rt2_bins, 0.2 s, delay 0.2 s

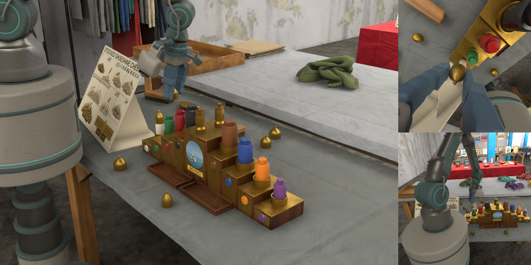R 436 -120 918, -12 19 -97, -85 -53 0, 31. Base. Camera -52 -1373 1340, 39 84 -38, 90 -43 -3

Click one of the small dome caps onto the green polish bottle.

0 125 125 121 128 128 128 255 128 128 128
